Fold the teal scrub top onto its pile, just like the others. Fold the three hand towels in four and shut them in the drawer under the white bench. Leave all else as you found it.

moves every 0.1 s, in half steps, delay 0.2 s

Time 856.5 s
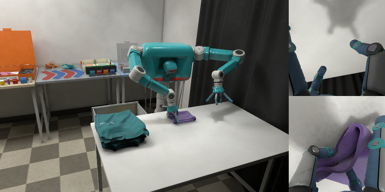C523 R564699617519598508591479537008t500491619i586500617m500512618r418500619e492608611 L651664621511595471564515575069t500541623i596500608m500459623r403500608e695587681

Ri498500501m500475483
Rt500516489i496500502
hold
Rt500516489i496500502
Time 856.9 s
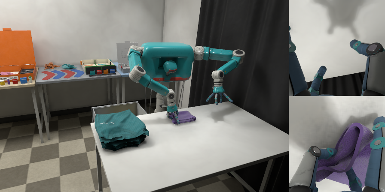C523 R564698617519598508591479537007t500492620i582500619m500512619r416500618e492608611 L651664621511595471564515575069t500541623i596500608m500459623r403500608e695587681

Ri496500502
Ri496500502
hold
Ri497500501
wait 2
R499498502
R499496502
R500490500
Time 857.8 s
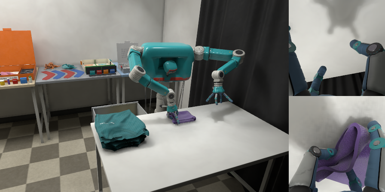C523 R564698617519598508591479537007t500492620i575500622m500512619r415500618e492608611 L651664621511595471564515575069t500541623i596500608m500459623r403500608e695587681

R502486501
R501482503
R501478503
R502476501
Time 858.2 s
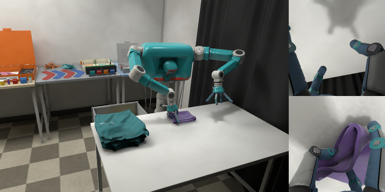C523 R564696617519598508591479537007t500492620i575500622m500512620r415500618e492606610 L651664621511595471564515575069t500541623i596500608m500459623r403500608e695587681

R502476501
R502476501501500498500
R503478502
R502478504
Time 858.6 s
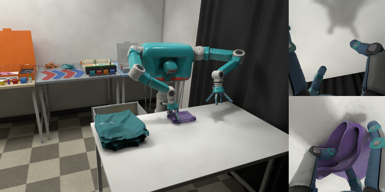C523 R564692617520598508591479537007t500491620i575500622m500512620r415500618e491604609 L651664621511595471564515575069t500541623i596500608m500459623r403500608e695587681

R504478505e502484497
R505480503501500498500e502484497
R503484502
R501486503
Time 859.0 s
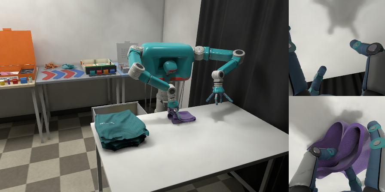C523 R565688617520598508590478537007t500491620i575500622m500512620r415500618e491601609 L651664621511595471564515575069t500541623i596500608m500459623r403500608e695587681

R501490503
R502494501
hold
hold
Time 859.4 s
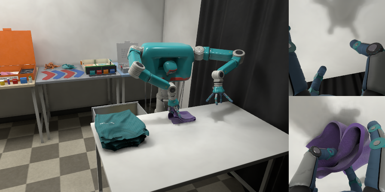C523 R565686618521597509590478536007t500492620i575500622m500512620r415500618e491600608 L651664621511595471564515575069t500541623i596500608m500459623r403500608e695587681

R499496502
hold
R499500502
R497504501
R497508501501500498500
R496512500
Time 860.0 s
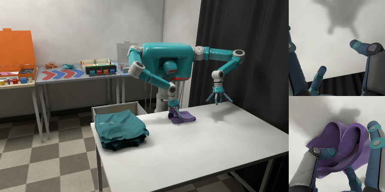C523 R565686618521597509590478537007t500492620i575500622m500512620r415500618e491600608 L651664621511595471564515575069t500541623i596500608m500459623r403500608e695587681

R494516499499500497500
R494520499500500496500m500474482
R492520498
R491520499501500498500
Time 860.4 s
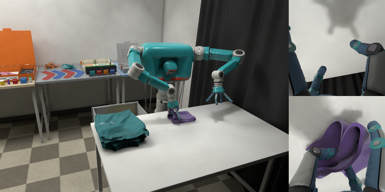C523 R564691617523597509590475536007t500492620i575500622m500512620r415500618e490603609 L651664621511595471564515575069t500541623i596500608m500459623r403500608e695587681

R494518499502500497500
R494518499t500517488m500474481
R496514500501500498500
R497508501
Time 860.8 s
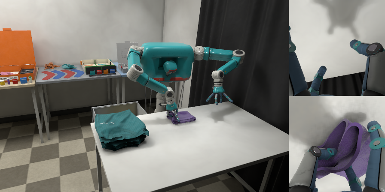C523 R563695616525596510589473536007t500491620i575500622m500512620r415500618e488606610 L651664621511595471564515575069t500541623i596500608m500459623r403500608e695587681

R497502501t500513491i503500499m500478485r498500499
R496498500t500503498i512500494m500490495r496500497
R496494500t500488503i513500493m500508502r491500493
R496494500t500489503i514500491m500507503
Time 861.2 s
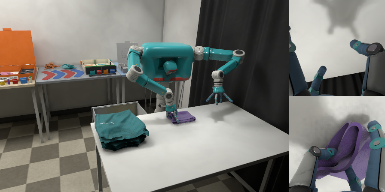C523 R562696616525596511589473536009t500490620i582500619m500512621r414500617e487607610 L651664621511595471564515575069t500541623i596500608m500459623r403500608e695587681

R496494500t500483503i510500493m500516503
Rt500488501i508500493r495500496
R496496500t500494500i505500495m500508500
R496496500t500500499m500501500r497500497
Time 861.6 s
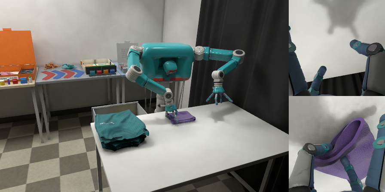C523 R561696616525596511589473536040t500473623i594500611m500526624r408500612e486607610 L651664621511595471564515575069t500541623i596500608m500459623r403500608e695587681

R494496499t500500499i502500498m500501500r497500497
R492496498t500499500i502500498r497500497
R488496497i502500498m500501500r498500498
R484496495
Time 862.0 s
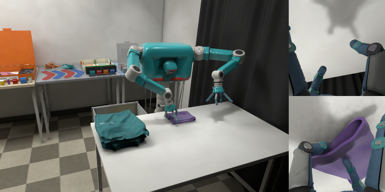C523 R560695615525596510589473536041t500472623i592500612m500527623r408500612e485606610 L651664621511595471564515575069t500541623i596500608m500459623r403500608e695587681

R481496493i502500498
R478496494t500499500i502500498m500502500r498500498
R476494493t500497500m500503500r498500498
R476494493
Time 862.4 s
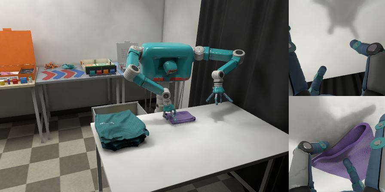C523 R555695614525596511589473536043t500472623i590500614m500528623r409500613e481605609 L651664621511595471564515575069t500541623i596500608m500459623r403500608e695587681

R476492493499500502500i504500497
R476492493498500503500t500499500m500502500r496500497
R481488493498500503500t500491500m500509499e493480496
R487482495498500503500t500489500i503500497m500511499e496476495
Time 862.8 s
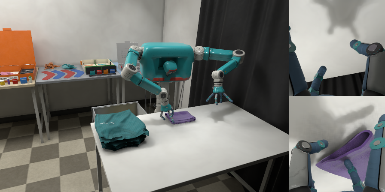C523 R551694612524597510590474536048t500469623i592500613m500531624r410500614e477604609 L651664621511595471564515575069t500541623i596500608m500459623r403500608e695587681

R495476497497500505500t500491500i503500497m500509500r497500497e500478496
R502476504i503500497r497500497
R510474506498500503500i502500498r497500497
R512476507m500501500r498500498
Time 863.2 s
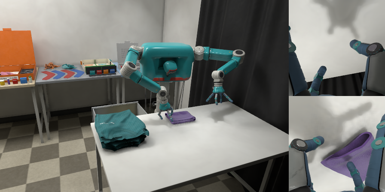C523 R550689612521597508590477536069t500459623i593500612m500541623r407500612e477599608 L651664621511595471564515575069t500541623i596500608m500459623r403500608e695587681

R515480506
R513482505499500502500i502500498
R510486506i502500498r498500498
R509490505i502500498r496500496
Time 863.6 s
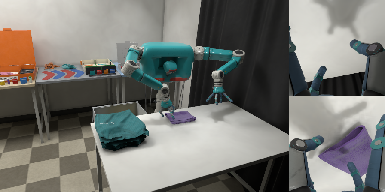C523 R552686612520598508591479537069t500459623i592500613m500541623r408500612e480597608 L651664621511595471564515575069t500541623i596500608m500459623r403500608e695587681

R505494503
hold
Ri504500497
hold
Rt500498500m500502500
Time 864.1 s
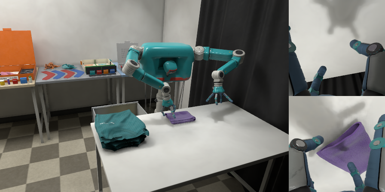C523 R554685613520598508591479537069t500459623i590500614m500541623r408500612e481596608 L651664621511595471564515575069t500541623i596500608m500459623r403500608e695587681

R505504503501500503500i503500497
R510514506500500504500i503500497
R514522508498500503500i503500497
R516524509498500503500i502500498
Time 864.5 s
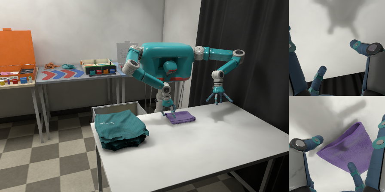C523 R554686613519598508591480537072t500457623i593500611m500543623r408500612e483598608 L651664621511595471564515575069t500541623i596500608m500459623r403500608e695587681

R515524506497500505500
R515522506497500505500
R514520508i502500498
R510518506i504500496
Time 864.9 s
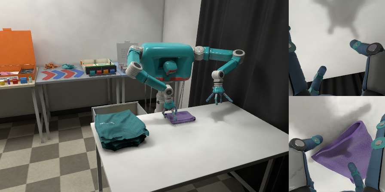C523 R558692615515599506592484537073t500457623i592500612m500543623r408500612e489602609 L651664621511595471564515575069t500541623i596500608m500459623r403500608e695587681

R505516503
R502514501
R501512503
R499510502
